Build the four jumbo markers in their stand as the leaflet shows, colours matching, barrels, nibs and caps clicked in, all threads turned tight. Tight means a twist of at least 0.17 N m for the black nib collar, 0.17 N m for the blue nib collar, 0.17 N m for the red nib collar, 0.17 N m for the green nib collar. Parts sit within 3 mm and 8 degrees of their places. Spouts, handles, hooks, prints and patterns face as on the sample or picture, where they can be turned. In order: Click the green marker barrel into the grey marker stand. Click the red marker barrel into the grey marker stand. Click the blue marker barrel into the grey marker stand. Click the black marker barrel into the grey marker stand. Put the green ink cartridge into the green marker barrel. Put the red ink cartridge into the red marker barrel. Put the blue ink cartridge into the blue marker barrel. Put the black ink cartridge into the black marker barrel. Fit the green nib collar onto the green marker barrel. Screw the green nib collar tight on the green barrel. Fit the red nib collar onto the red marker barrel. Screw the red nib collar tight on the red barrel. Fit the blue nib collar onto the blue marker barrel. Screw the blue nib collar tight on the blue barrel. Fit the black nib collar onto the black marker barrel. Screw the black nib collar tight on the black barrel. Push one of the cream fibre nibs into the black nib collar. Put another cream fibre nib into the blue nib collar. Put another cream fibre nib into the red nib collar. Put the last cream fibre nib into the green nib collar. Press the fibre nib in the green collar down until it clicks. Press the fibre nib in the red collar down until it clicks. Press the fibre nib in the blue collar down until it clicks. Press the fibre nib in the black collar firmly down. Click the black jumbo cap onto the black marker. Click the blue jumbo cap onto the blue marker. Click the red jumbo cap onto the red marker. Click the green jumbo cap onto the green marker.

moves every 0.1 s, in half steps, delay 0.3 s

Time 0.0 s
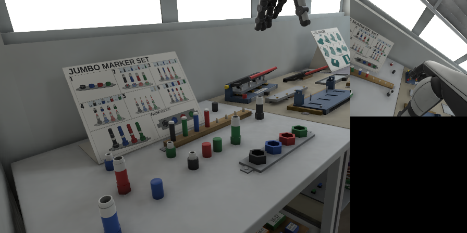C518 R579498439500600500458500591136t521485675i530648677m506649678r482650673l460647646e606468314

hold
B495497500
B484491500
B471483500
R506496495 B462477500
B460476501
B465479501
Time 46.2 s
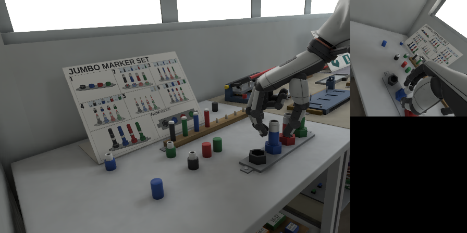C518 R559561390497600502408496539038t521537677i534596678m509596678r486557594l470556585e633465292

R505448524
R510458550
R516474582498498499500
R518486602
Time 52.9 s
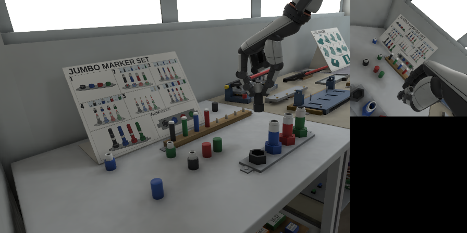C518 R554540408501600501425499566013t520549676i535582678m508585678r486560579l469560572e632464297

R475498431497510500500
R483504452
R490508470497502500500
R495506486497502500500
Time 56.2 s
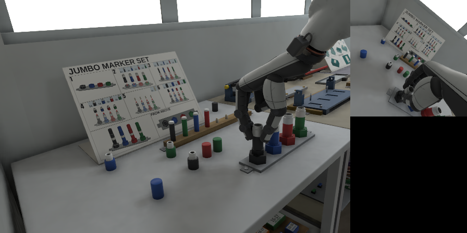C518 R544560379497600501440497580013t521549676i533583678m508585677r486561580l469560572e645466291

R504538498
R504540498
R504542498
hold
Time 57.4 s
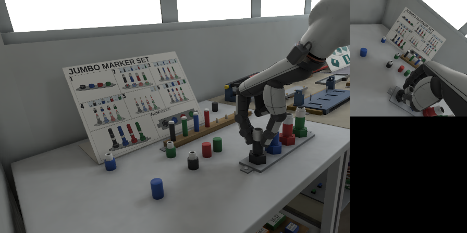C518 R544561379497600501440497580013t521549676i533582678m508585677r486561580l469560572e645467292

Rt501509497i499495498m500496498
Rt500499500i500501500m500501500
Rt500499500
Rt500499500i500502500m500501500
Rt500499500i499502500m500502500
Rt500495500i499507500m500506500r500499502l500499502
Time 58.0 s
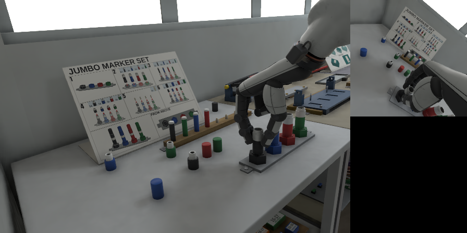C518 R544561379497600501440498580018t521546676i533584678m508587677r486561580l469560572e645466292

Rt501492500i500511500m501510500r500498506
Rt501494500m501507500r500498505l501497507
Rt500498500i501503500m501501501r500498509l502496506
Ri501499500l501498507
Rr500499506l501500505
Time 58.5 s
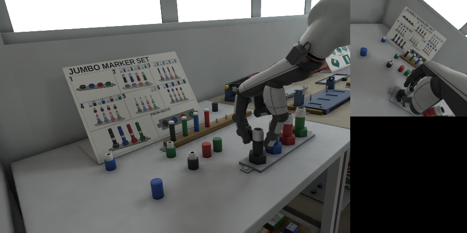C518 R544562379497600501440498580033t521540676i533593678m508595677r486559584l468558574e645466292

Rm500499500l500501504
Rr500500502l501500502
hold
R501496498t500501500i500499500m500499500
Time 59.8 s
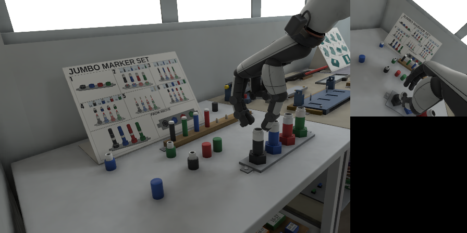C518 R541549382497600501439497579030t521541676i534592678m509593678r486557593l470556584e641465294

R417502587502492501500
R418504586502492501500
R420506583502492501500
R426508575503492502500
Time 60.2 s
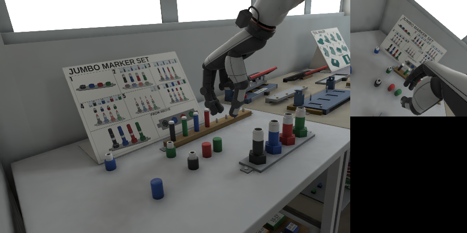C518 R523547400500600499434500575031t521540676i534593678m509593678r486557593l470556584e621463312

R441512561
R463512539503498502500
R480510523
R493504510
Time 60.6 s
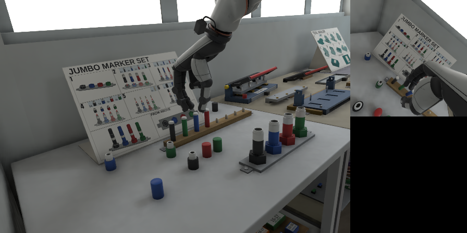C518 R508548416501600499430501571031t521540676i534593678m509593678r486557593l470556584e608466326

hold
hold
hold
hold
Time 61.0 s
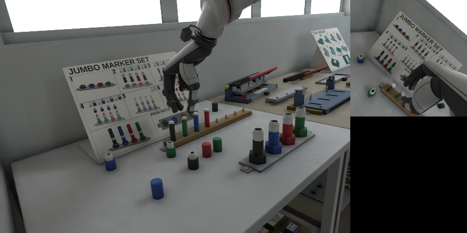C518 R502551422501600500429501571031t521540676i534593678m509593678r486557593l470556584e602469331

hold
hold
R502496497
hold
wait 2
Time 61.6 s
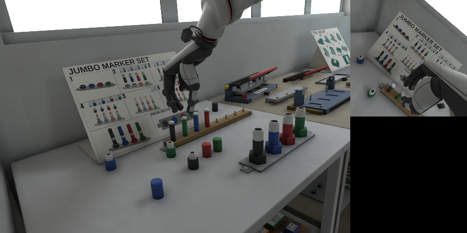C518 R502551422500600500429500571031t521540676i534593678m509593678r486557593l470556584e602469331

R503506500
R504514498
R504524498
R504530498
R503526500
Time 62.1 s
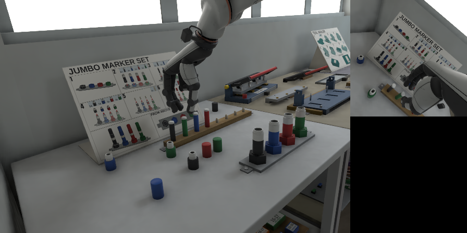C518 R502552422500600500429500571031t521540676i534593678m509593678r486557593l470556584e602469331

R503516500
R503506500
hold
hold
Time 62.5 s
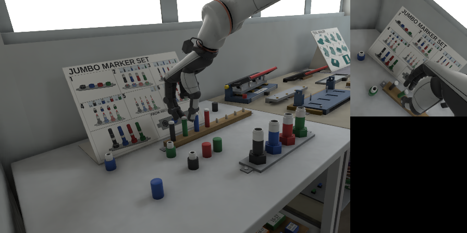C518 R502558422500600500429500571031t521540676i534593678m509593678r486557593l470556584e601470332

Rt500502500i500496500m500497500
Rt500504500i500494500m500495500
Ri500494499m500495500
Rt500503500i500494499m500495500
Rt500503500i500495500m500495500
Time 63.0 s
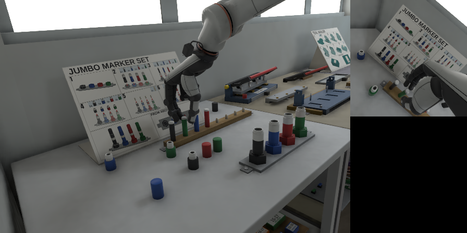C518 R502558422500600500429500571030t521541676i534592678m509592678r486557593l470556584e601470332

Rt500503500m500495500
Rt500503500i500496500m500495500
Rt500504500i500495500m500495500
Ri500495500m500495500
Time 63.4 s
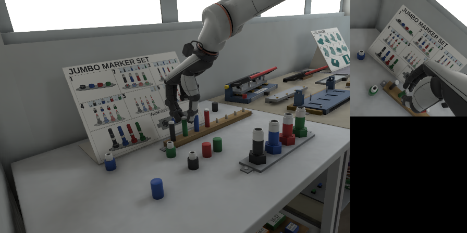C518 R502558422500600500429500571018t522545676i534584678m509585678r486557593l470556584e601470332

Rt500504500i500495500m500495500
Rt500501500i499499500m500499500
Rt500506498i499498498m500498498r500500499l500500499
Rt501511496i499496498m500496497r500500496l500500496
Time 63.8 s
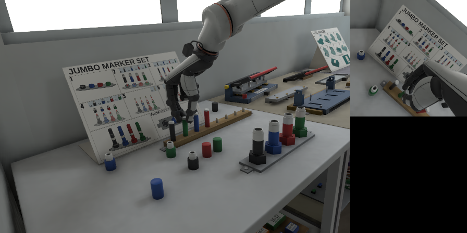C518 R502558422500600500429500571009t522549677i534579678m509579678r486557593l470556584e601470332

Rt501513496i499494498m499495497l501500496
Rr500500496l501501496
Ri498493498m499494498r500500496l501501496
Rr500501496
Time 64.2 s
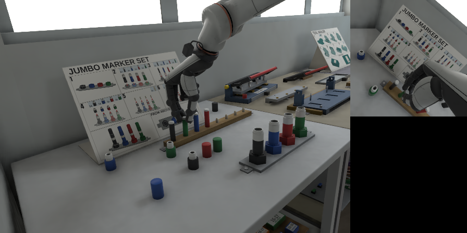C518 R502558422500600500429500571006t522550676i534578678m509578678r486557591l470556582e601470332

Rm500495498r500501496l500501497
Rr500501496l500501497
hold
R502490497r499501497l500501497
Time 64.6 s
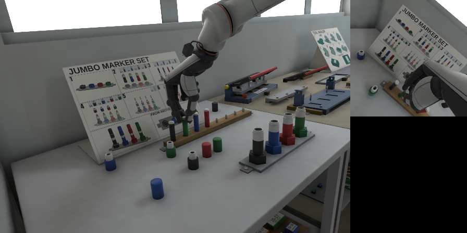C518 R502558422500600500429500571005t522551676i534577678m508577678r486557586l470557577e601470332

R502480497
R503470500r499502498l500501498
R507462500
R520450497
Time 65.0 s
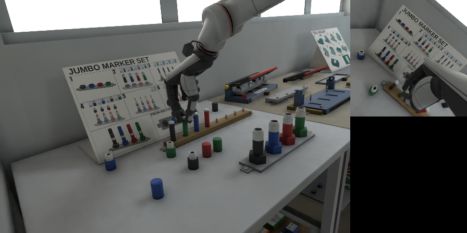C518 R502558422500600500429500571005t522551676i534577678m508577678r486558582l470558574e602470332

R536440495r500502499
R562440494
R584446491
R603454490
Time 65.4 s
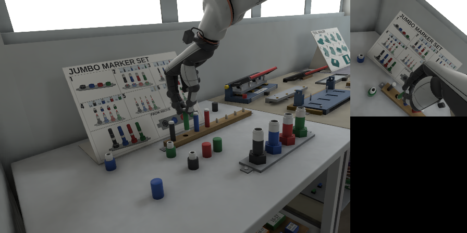C518 R505548421500600501429500571005t522551676i534577678m508577678r486560580l469559572e606468329

R608462489
R611472489
R614476488
R614478488
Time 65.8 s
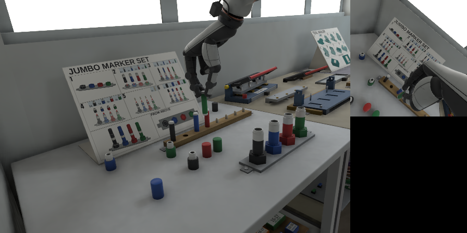C518 R523537419499600501429499571005t522551676i534577678m508577678r486561580l469559572e618464318

R614478488
R614480488
R614480488
R608482489
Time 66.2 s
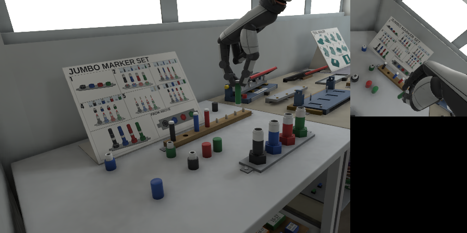C518 R545533417499600501429498571005t522551676i534577678m508577678r486561580l469559572e626463308

R600486490
R580492493
R565496494
R544504495
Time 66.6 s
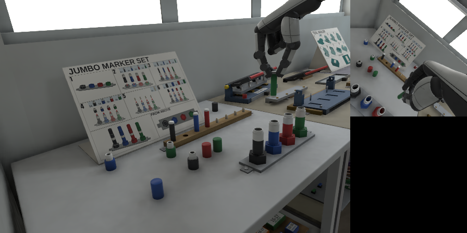C518 R572528414499600501429498571005t522551676i534577678m508577678r486561580l469559572e630464294

R524508498
R510506500
hold
hold
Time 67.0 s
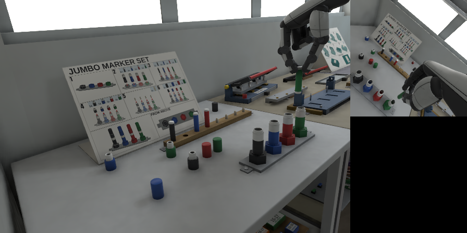C518 R584528413499600501429499571005t522551676i534577678m508577678r486561580l469559572e629464291

hold
hold
hold
R502500501t500511497m500496498
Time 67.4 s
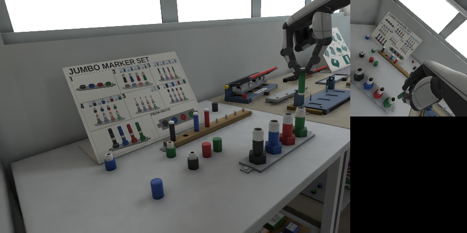C518 R585528413500600500429500571005t522551676i534577678m508577678r486561580l469559572e629464291

hold
R500500500
hold
R500500500
R500502500
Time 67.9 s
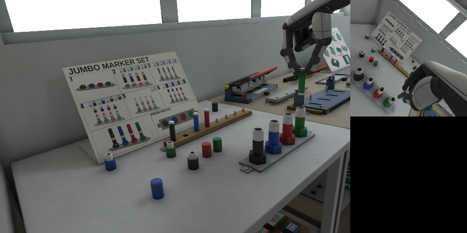C518 R585528413500600500429500571005t521551676i534577678m509577678r486561580l469559572e629464291

R501512496
R500526493499500502500
R500538490496500502500
R500542490
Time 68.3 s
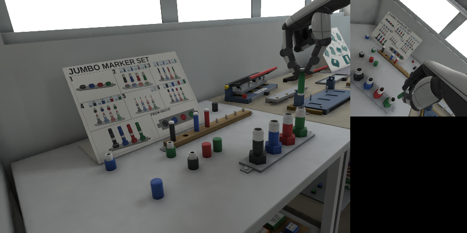C518 R585529413500600500429500571005t521551676i534577678m509578678r486561580l469559572e629464291

R500532493
R500520497
R500510500
hold
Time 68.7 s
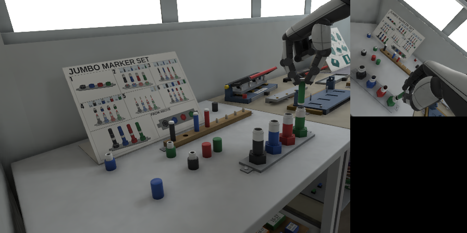C518 R584537411500600498429501571005t521551676i534577678m509578678r486561580l469559572e629464291

hold
R501510498
R501522498
R501540498
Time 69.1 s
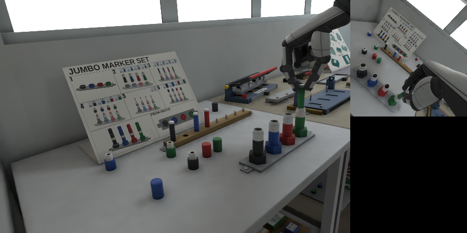C518 R584539411500600499429501571005t521551676i534577678m509578678r486561580l469559572e629464291

R500548500
R500542500
R501526498
R503512500
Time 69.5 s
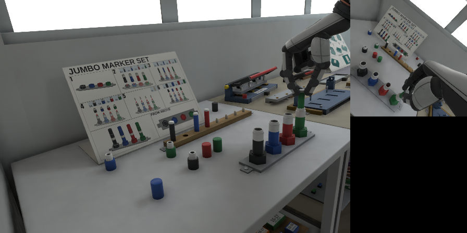C518 R584544411500600499429501571005t521551676i534577678m509578678r486561580l469559572e629464292

R502502501500500500500
R500498500
hold
hold
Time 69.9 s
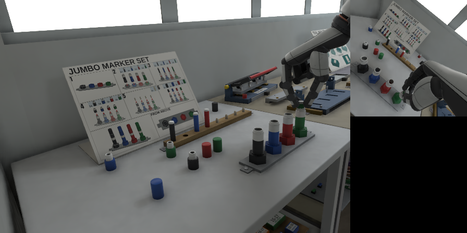C518 R584551411500600498429501571005t521551676i534577678m509578678r486561580l469559572e629464293

hold
Rt500505499i499496499m500498499
Rt501500500i500499500m500499500
Rt500499500i500501500m500501500
